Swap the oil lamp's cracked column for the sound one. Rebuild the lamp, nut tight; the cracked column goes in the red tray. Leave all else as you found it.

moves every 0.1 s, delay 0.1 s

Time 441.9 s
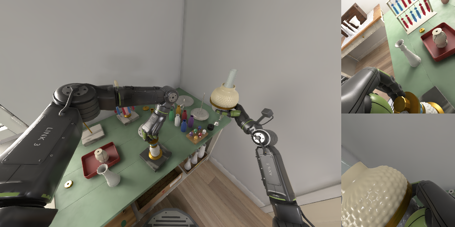C543 R565593363420511558559500581072t514505624i523591626m506593625r490543556l478541551e589623246 L476614333500600500570500572020t515473624i523437626m506437626r490457556l478458551e435548313 E501543

L499500499500499500500t499493499i500504499m500503499
L499500499500498500500t499500500i500501500m500501500
L499500499500498500500t500502500i500498500m500498500
L499500499501495500500t500504500i499496500m500496500
L499500499501480500500t500507500i499491500m500490500r500501502l500501501
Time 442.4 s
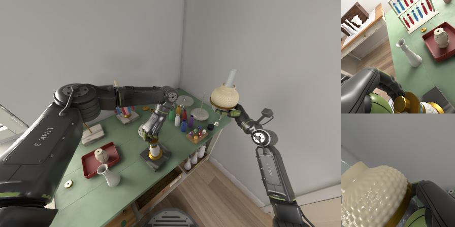C543 R565593363420511558559500581072t515505624i523591626m506593625r490543556l478541551e589623246 L476614333499600500567501575025t515475624i523434626m507435626r490457556l478458551e435549313 E501543

L499499499500464500500t500505500i500491499m500490499r501503503l500501504e489505498
L498498498500453499500t500502500i501496500m500495500r500501505l500501503
L498498498500447500500r500501503l501501505e473506495
L498498498500444500500m500501500r500499505
L498498499500444500500i500501500r500501505l500500503e460502488
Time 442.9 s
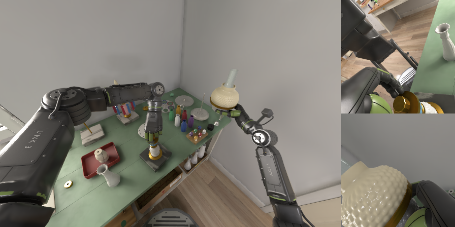C543 R565593362420511558559500581072t515505624i523591626m506593625r490543556l478541551e589623246 L476614333499600500488500599037t515479624i524427626m507427626r490459561l478460557e423551311 E501543

L499498499500445499500l500500502
L499498498500445499500r500500502e456496481
Re500499501 L499498498500444500500r500500501
L499498498500445500500l501500501
L499498499501447499500
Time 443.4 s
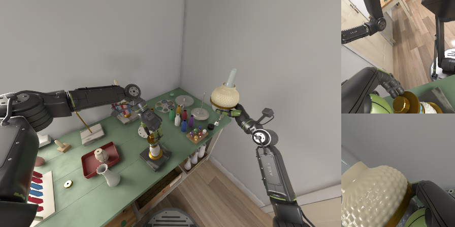C543 R566593362420511558559500581072t515505624i523591626m506593625r490543556l478541551e590623246 L476614334499600500409499540036t515479624i524428626m507427625r490460566l478460559e400548300 E501543

L499500498501450500500
L500498498500458500500l500501501e486477485
L500498498500468499500
L500499498500474500500e504471496
L500499498500475500500
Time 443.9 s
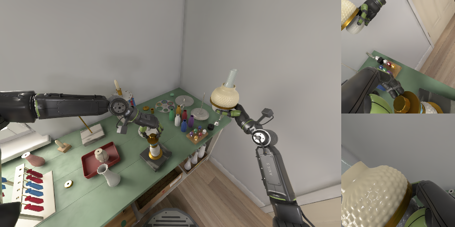C543 R566593363420511558559500581072t515505624i523591626m506593625r490543556l478541551e590623247 L476614334500600500403500475036t515479624i524428626m507427625r490460566l479461560e393539293 E501543

L500498498500476500500
L500499498500478500500e513477501
L500499498500479500500e504495501
L500499498500479500500e494514501
L499498499500478500500e489524501
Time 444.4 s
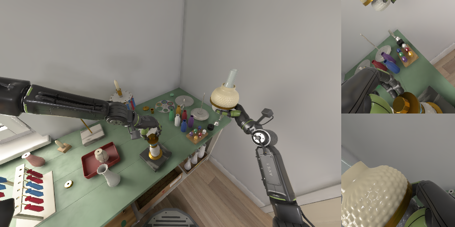C543 R565593363420511558559500581072t515505624i523591626m506593625r490543556l478541551e589623246 L476614333500600500424499435036t515479624i524428626m507427625r490460566l479461560e396529293 E501543

L498499499500476500500e492528503
L499499499500466500500e497536508
L500499500500454500500
L500498500501447500500
L500498500501445500500e541505528
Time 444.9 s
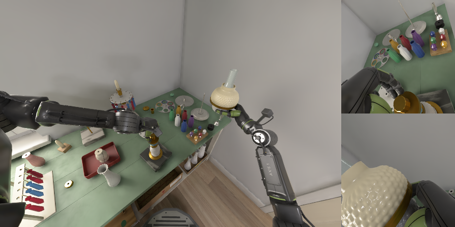C543 R566593363420511558559500581072t515505624i523591626m506593625r490543556l478541551e590623246 L476614334500600500484500401036t515479624i524428626m507427625r490460566l479461560e399543299 E501543

L500499499500444500500e548502528
L500499498499444501500e551499525
L500499498499444501500
L499500498499445501500e547498515
L499500498499451501500e544482509
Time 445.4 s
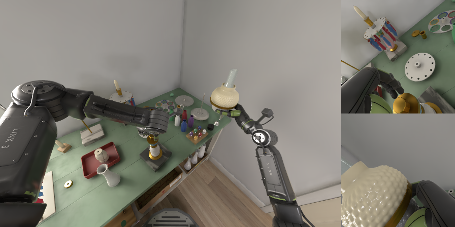C543 R565593363420511558559500581072t515505624i523591626m506593625r490543556l478541551e589623246 L476614334501600500576499435036t515479624i524428626m507427625r490460566l479461560e423543310 E501543

L499498498499458501500e536477504
L499498498500473501500
hold
hold
hold
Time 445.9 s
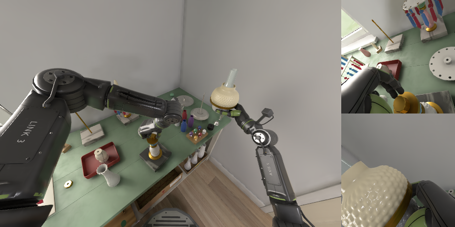C543 R565593362420511558559500581072t515505624i523591626m506593625r490543556l478541551e589623246 L476613333499600500595501470036t515479624i524428626m507427625r490460566l479461560e432538311 E501543

Lt500495500i500506500m500505500
hold
Lt500495500i500506500m500505500
Lt500496500i500506500m500505500
Lt500496500i500506500m500505500
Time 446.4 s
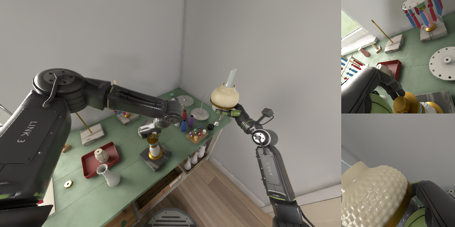C543 R565593363420511558559500581072t515505624i523591626m506593625r490543556l478541551e589623246 L476613334499600500595501470024t515473624i524435626m507433625r490460566l479461560e432538311 E501543

Lt500496500i500502500m500502500
Lt500497499i499503499m500501499l500500499
Lt501491497i499505498m500503498r500500498l500499498
Lt501486496i499508497m499506497r500500497l501500497
Lm499507497r500500497l501499497
L499499499500502499500i499509498r500500497
L499499499500519499500r500500497l501499498
L499498499500540500500m500506499r500500497l500500498e482487494
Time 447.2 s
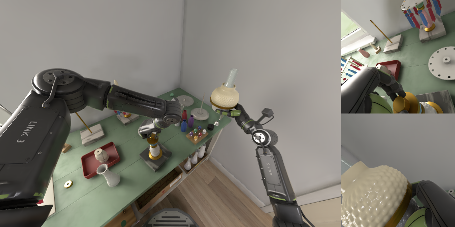C543 R565593362420511558559500581072t515505624i523591626m506593625r490543556l478541551e589623246 L476613334500600500591500459020t515471624i524437626m506435624r490460561l479460556e431537311 E501543

L499499499501553500500t501487496r500500497l500500498
L499499499501557499500e462488487
L499498499500559499500r500499497l500499498
L499499499500559500500e451494478
L499499498501560500500
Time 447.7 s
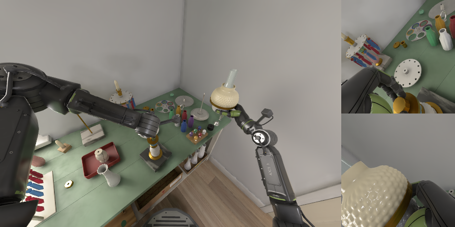C543 R565594363420511558559500581072t515505624i523591626m506593625r490543556l478541551e590623246 L476614334500600499511499401020t515472624i524438626m506436625r490459557l478459553e411532303 E501543

L499498498501559499500t502485496i498507497r499499499l500499498e456496472
L498498499500550499500
L498499499500540499500
L499499498500535500500t500486497r500499499e501481493
L499499498500530500500
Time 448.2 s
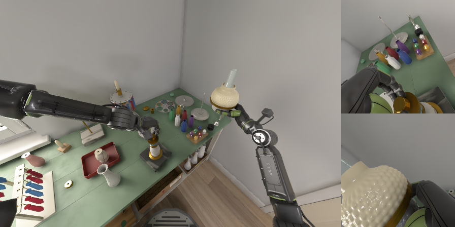C543 R566593363420511558559500581072t515505624i523591626m506593625r490543556l478541551e590623246 L476614333500600500435500424020t516471624i524437625m506436625r490458556l478458551e397529294 E501543

L499499499500523499500e517476500
L499498500500518499500e507493501
L500498500500517500500
L500499500500518500500e481535502
L499498500501518499500
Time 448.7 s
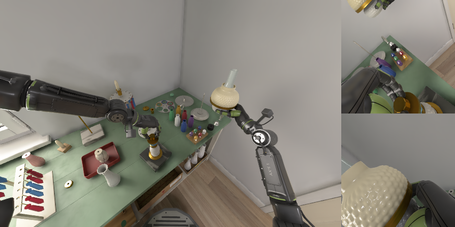C543 R566593363420511558559500581072t515505624i523591626m506593625r490543556l478541551e589623247 L476614334499600500409499458020t516472625i524437625m506436625r490457556l478458551e397527294 E501543

L499498500501517499500e483538500
L500498500500523500500e487544502
L499498500500534500500e496553507
L499498500501543499500t498486496i499508498r500499500e507550512
L499498500501550499500
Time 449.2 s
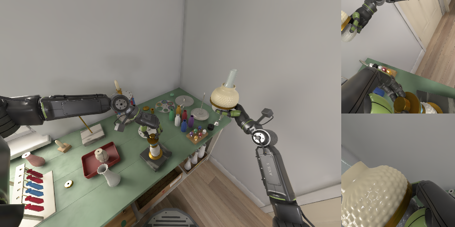C543 R566593363420511558559500581072t515505624i523591626m506593625r490543556l478541551e590623247 L476614334500600500400500510020t516472625i524437625m506436625r490457556l478458551e394550296 E501543

L499499500500555500500
L500499500500559500500
L500499499500561500500e551504527
L500499499501561500500e553496524
L500499499501560501500e553493520
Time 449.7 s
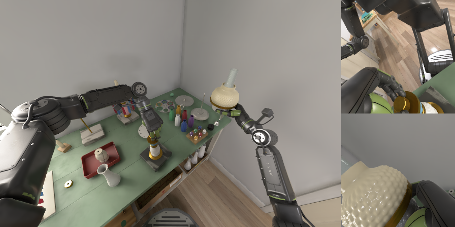C543 R566593363420511558559500581072t515505624i523591626m506593625r490543556l478541551e590623246 L476614333501600500460500591020t516471624i524436626m506436625r490457556l478458551e416555308 E501543

L500499499501560501500
Re499500502 L500499499500560501500e544486510
L500499499500556501500
L500499499501548501500e524487503
L499499498501531501500
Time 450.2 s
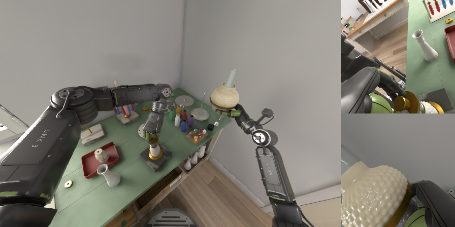C543 R565593362420511558559500581072t515505624i523591626m506593625r490543556l478541551e589623246 L476614334501600499550500587020t515471624i525436626m506435626r490457556l478458551e432551313 E501543

L499499498500513501500
hold
hold
Lt499492498i499505499m500504499
L499499498501499500500t500499500i500501500m500501500
L499499498501498500500t500502500i500498500m500498500
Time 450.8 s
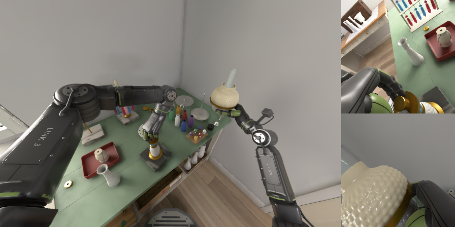C543 R565593362420511558559500581072t515505624i523591626m506593625r490543556l478541551e589623246 L476614333500600499565501576021t515471624i525436626m506435626r490457556l478458551e435549313 E501543

L499499499501494500500t500504500i500496500m500496500
Rt507555483 L499499499500479500500t500507500i500491500m500492500r500501501l500501501
L499499499500461500500i499492500m500494500r500500503e487507498
L498499499500448500500t500503500i499496500r500501504l501502505
L497498499500443500500r500501503l501501504e469504494
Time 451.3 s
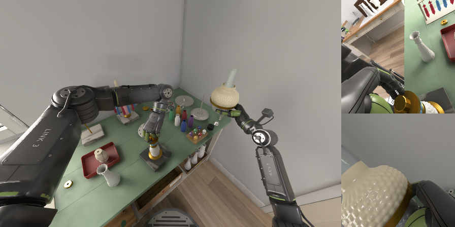C543 R565593362420511558559500581072t515505624i523591626m506593625r490543556l478541551e589623246 L476614334500600500530500596036t515479625i524427626m506428626r490457558l478459552e429551312 E501543

L498498498500441500500r500502506l501502504
L498498498500442500500l501502503e457500486
L499499498500442500500r500501504l501501503
L499498499500441500500r500500502l500500502e453495477
L499498498500440499500r500500502
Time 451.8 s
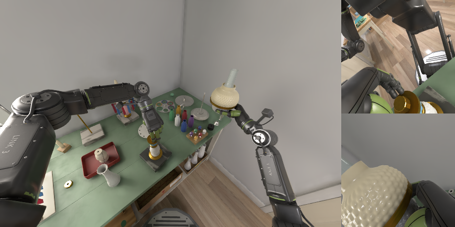C543 R566593362420511558559500581072t515505624i523591626m506593625r490543556l478541551e589623246 L476614334499600500430499571036t515479624i524427626m506427626r490459565l479462558e406550304 E501543

L499498498501442499500l500499501e460487473
L499498498501450499500
L499498498500459499500e483480484
L500500498500464500500
L501499499500468500500e504465495
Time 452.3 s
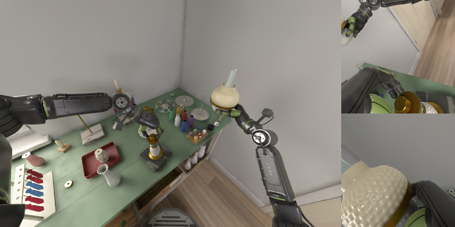C543 R566593363420511558559500581072t515505624i523591626m506593625r490543556l478541551e590623246 L476614334500600500401500487036t515479624i524427626m506427626r490459566l479461559e393541294 E501543

L500499498500473500500
L499498498500477500500e511470499
L500498497500478500500e506486500
L500499498500478500500e497505500
L499500499500474500500e491524501
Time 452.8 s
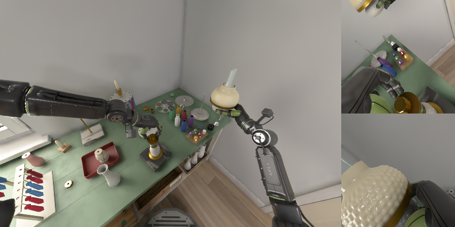C543 R566593363420511558559500581072t515505624i523591626m506593625r490543556l478541551e589623247 L476614334500600500415500447036t515479624i524427626m506427626r490459566l479461559e396529293 E501543

L499500499500466500500e491539504
L499498500500459500500e499538509
L499498500500452500500
L500498500500446500500
L501499499501442500500e546505531
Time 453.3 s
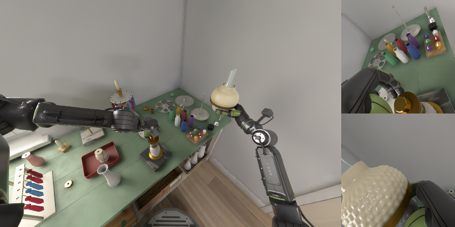C543 R566593363420511558559500581072t515505624i523591626m506593625r490543556l478541551e590623247 L476614334500600499475499403036t515479624i524427626m506427626r490459566l479461559e399545299 E501543

L501499499500440501500e555500531
L500499499500440501500e554500526
L499500498499441501500e554499520
L499500498499445501500e547487513
L499499498499450501500e544480508
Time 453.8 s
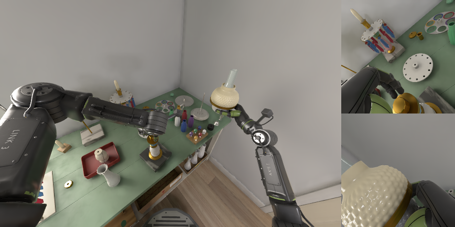C543 R565594363420511558559500581072t515505624i523591626m506593625r490543556l478541551e589623246 L476614334501600500566500425036t515479624i524427626m506427626r490459566l479461559e419545309 E501543

L498499498499466501500e529487504
L499498498500485501500
Rt505555483
hold
Lt500498500i500503500m501502500
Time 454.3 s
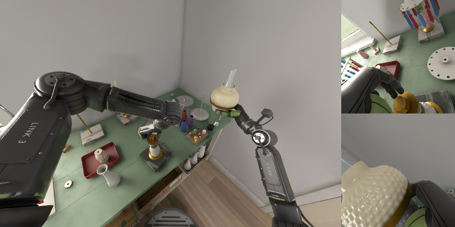C543 R565594362420511558559500581072t515505624i523591626m506593625r490543556l478541551e589623246 L476614333499600500594501467036t515479624i524427626m506427626r490459566l479461559e432540311 E501543

Lt500495500i500507500m501506500
Lt500495500i500507500
Lt500495500i500508499m500506499
Lt500496500i500508499m500506499
Lt500496500i500502500m500501500
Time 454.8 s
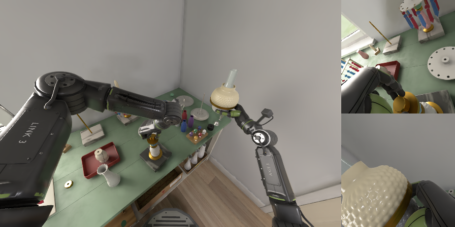C543 R565594363420511558559500581072t515505624i523591626m506593625r490543556l478541551e589623246 L476614333499600500594501467025t515474624i524434626m507433626r490459566l479461559e432540312 E501543

Lt500497499i499503499m500502499
Lt500491497i499505498m499504498r500500498l500500499
L499499499t501486496i499508497m499507497r500500497l501500497
L499499499500513499500t501486496i499509497
L499498499500534499500m500507498r500500497l501499497
L498498499500549499500r500500497e474487491
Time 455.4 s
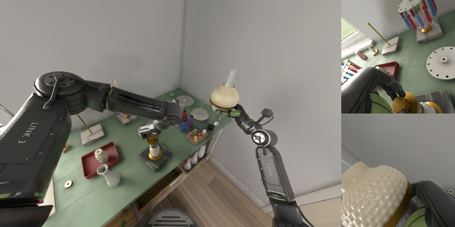C543 R565594362420511558559500581072t515505624i523591626m506593625r490543556l478541551e589623246 L476614334500600500592500460021t516471624i524437625m506435625r490459564l479461557e430539311 E501543

L498498499501556500500l500500498
L498498499501558500500r500500497l500500498e458490483
L499498499500559499500
L499498499500559499500t499486496i498507498r500500497l500499498e450495474
L498498499501558499500
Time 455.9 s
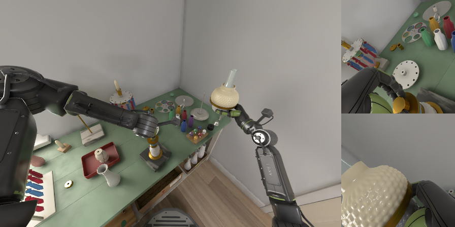C543 R565593363420511558559500581072t515505624i523591626m506593625r490543556l478541551e589623246 L476614334499600499505499400020t516472624i524437625m506436625r490460559l479460553e406533301 E501543

L498498499501554499500e467493475
L498498499500545499500r499499498l500499499
L499499498500541499500e499477490
L499499499500534499500
L498498500500524499500r500498499l500499499
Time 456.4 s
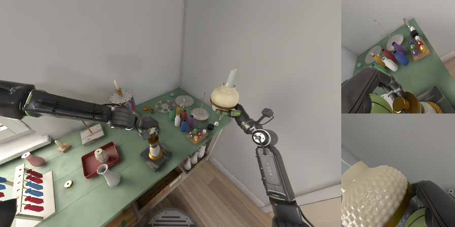C543 R566593363420511558559500581072t515505624i523591626m506593625r490543556l478541551e589623246 L476614333499600500425499434020t515471624i524437625m506435625r490459557l478459552e399524293 E501543

L499498501501518499500e504497501
L499498501501517500500
L499498501500517500500e479537501
L499498501500518499500
L499498501500519499500e485541501
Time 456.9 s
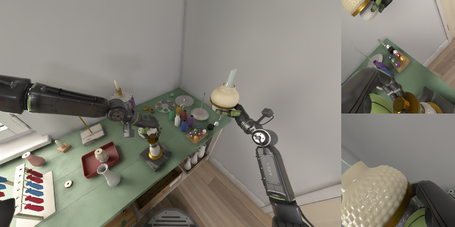C543 R566593363420511558559500581072t515505624i523591626m506593625r490543556l478541551e589623247 L476614334500600500407500463021t516472624i524437625m506436625r490457556l478458551e395533294 E501543

L500497500501527500500e490548503
L499497500501537500500t497486496i499507498m500505498e501552509
L498498501500545500500
L499498501500552500500
L500498501500557499500
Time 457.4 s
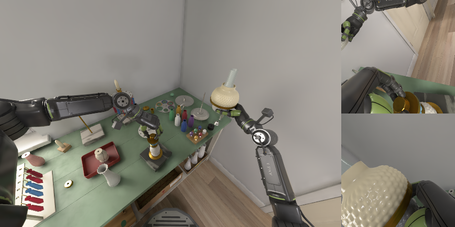C543 R566593363420511558559500581072t515505624i523591626m506593625r490543556l478541551e590623247 L476614334499600500403499526021t516472624i524437625m506435625r490457556l478458551e398553299 E501543

L500498500500558499500e547508528
L500498500500560500500
L500498500500560500500e554495523
L500498499500559500500
L501498499501559500500e545494513
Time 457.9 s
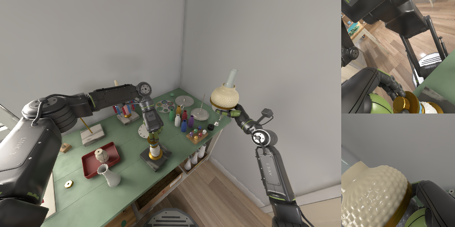C543 R566594363420511558559500581072t515505624i523591626m506593625r490543556l478541551e589623246 L476615334501600500477500597020t516471624i524436625m506435625r490457556l478458551e422554311 E501543

L501498499501557501500e541487509
L501498498500551501500e532484505
L500498498500541501500
L500498498500523501500
Lt497488497m500507497
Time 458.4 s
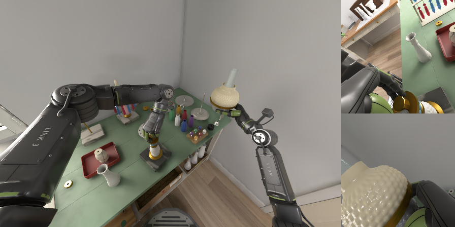C543 R565593362420511558559500581072t515505624i523591626m506593625r490543556l478541551e589623246 L476614334500600500560500580021t516471624i524436625m506435625r490457556l478458551e435548313 E501543

hold
hold
Lt498492498i499505499m500505499
L500498498500499500500t500498500i500501500m500501500
L500498498500498500500t500501500i500498500m500498500
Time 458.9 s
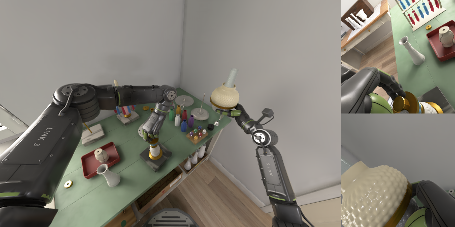C543 R566593362420511558559500581072t515505624i523591626m506593625r490543556l478541551e589623246 L476614334500600499562500578022t516472624i524436626m506434626r490457556l478458551e435548313 E501543

L500499498500494500500t500503500i500496500m500496500
L500499498501479500500t500506500i500492500m500494500r500500501l500501501e496502500
L498499499501462501500t499507500i499493500m500495500r500502504l500502503
L497498499500449501500t499504500r500501503l501502505
L497499499499444500500i499499500r500502506l500501503e468506493
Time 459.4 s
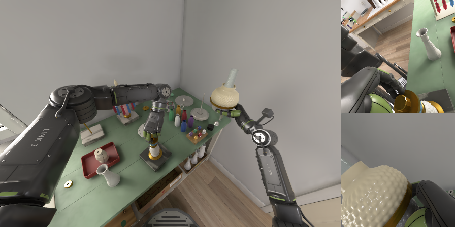C543 R565593362420511558559500581072t515505624i523591626m506593625r490543556l478541551e589623246 L476614334500600500517500599036t515479624i524427626m506428626r490459559l478460554e428551312 E501543

L498498499500442500500l501502503
L498498498500443500500r500500504l501502503e455501485
Re500498501 L499498497500442499500r500500502e453498481
L499498498500442500500r500500502
L498499498500442500500r500500502l500500501e457491475
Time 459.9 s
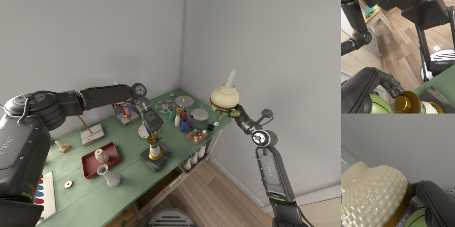C543 R566594362420511558559500581072t515505624i523591626m506593625r490543556l478541551e589623246 L476615334499600500421500562036t515479624i523427626m506427626r490460564l479462558e406551304 E501543

L498498499501443500500
L499498498501451499500r500500501l500499501
L500498498501460499500e485479485
L500499498500465500500l500499501
L501499498500469500500e504467495
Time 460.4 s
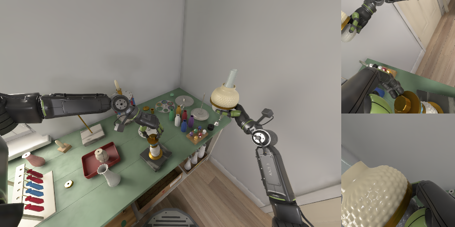C543 R566593363420511558559500581072t515505624i523591626m506593625r490543556l478541551e589623246 L476614334500600500401500487036t515479624i523427626m506427626r490460566l479461559e394543295 E501543

L501499498500475500500e511463498
L500499498500479500500
L499499498500480500500e514474500
L499499497500480500500e504493500
L500499498500479500500e492514500
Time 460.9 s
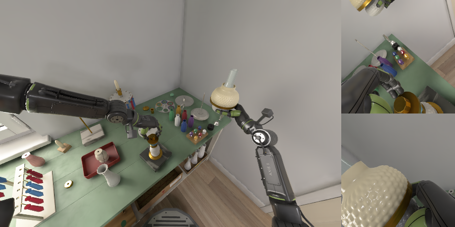C543 R565593363420511558559500581072t515505624i523591626m506593625r490543556l478541551e589623247 L476614333500600500417500444036t515479624i523427626m506427626r490460566l478461559e398525293 E501543

L500499499500471500500e485535502
L499499500500463500500e489544506
L498498501501457500500
L499498500500450500500
L501498499500444500500
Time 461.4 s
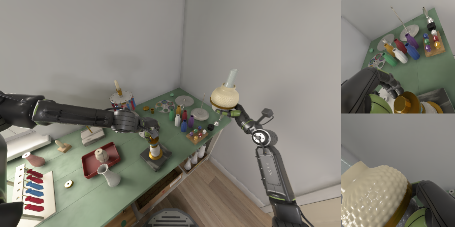C543 R566593363420511558559500581072t515505624i523591626m506593625r490543556l478541551e590623247 L476614334500600499473499404036t515479624i523427626m506427626r490460566l478461560e398541298 E501543

L501499499500441500500e548507530
L500500499500441501500e554500528
L499500499500441501500e554502523
L499499498499443501500e548505517
L499500497499448501500e543493511
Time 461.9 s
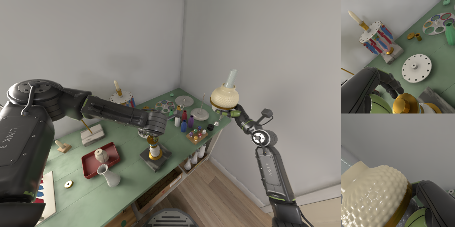C543 R565594363420511558559500581072t515505624i523591626m506593625r490543556l478541551e589623246 L476614334501600500571500430036t515479624i523427626m506427626r490460566l478461560e422544310 E501543

L499499498499458501500e536479505
L499498499500476501500
hold
hold
hold
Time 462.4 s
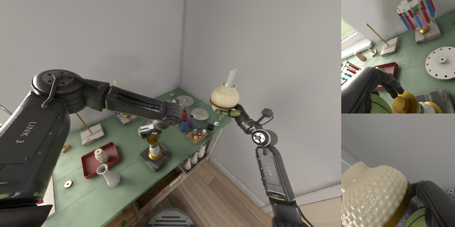C543 R565593362420511558559500581072t515505624i523591626m506593625r490543556l478541551e589623246 L476614334500600500593500463036t515479624i523427626m506427626r490460566l478461560e431538311 E501543

hold
Lt500499500i500503500m500502500
L499499498t500495500i500506500m500506500
Li500506500
Lt500495500i500507500m500506500
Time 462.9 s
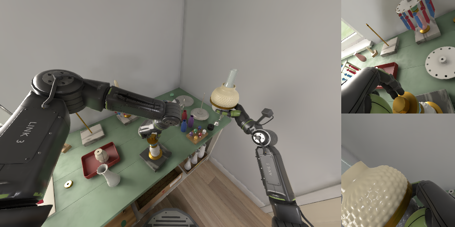C543 R565593363420511558559500581072t515505624i523591626m506593625r490543556l478541551e589623246 L476614334500600500593500463028t515475624i523432626m506432626r490460566l478461560e431538311 E501543

Lt500496500i500507500m500506500
Lt500496500i500507500m500503500
Lt500499500i500503499m500502499
Rt504555483i497469497 Lt501493498i499504498m500504498r500500499l501500499
Lt501488496i499506497m500506497r500500497l501500497
Lt501485496i499508497m499507497
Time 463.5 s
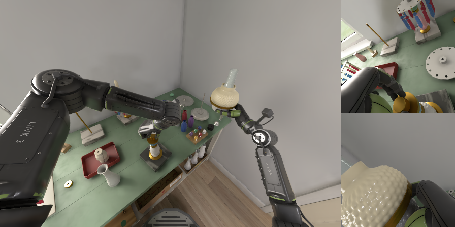C543 R565593362420511558559500581072t514505624i524591626m506593625r490543556l478541551e589623246 L476614334500600500593500463021t515472624i524436626m507435626r490460565l479461558e431539311 E501543

Lt501487496r500500497l501500497
L499498499500513500500r500500497l500500498
L499498499500533500500l500500498e484489495
L499499499500548499500r500500497l500500498
L499498499501555499500e463487487
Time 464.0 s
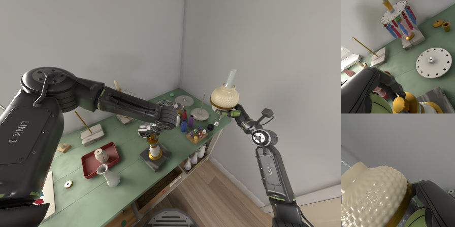C543 R565593362420511558559500581072t514505624i524591626m506593625r490543556l478541551e589623246 L476615334500600499570500428020t515472624i524437625m505436625r490460561l479461555e425536309 E501543

L498498499501557499500t501487497r500499497l500499498
L499498499500558500500e452492478
L499498499500558500500
L499498499501558499500m501506498r499499498l500499498e456496473
L498498499501551499500
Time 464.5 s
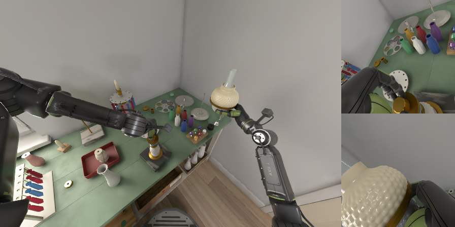C543 R566593363420511558559500581072t514505624i524591626m506593625r490543556l478541551e589623247 L477614334499600499471499404020t516472624i524437625m506436625r490459557l479459552e402532298 E501543

L498498499500542499500
Rt506555483 L499499499500535499500t500487496r500498499l500499500e498483491
L499499498500531499500
L499498499500525499500e517474500
L499498500500519500500e511488502
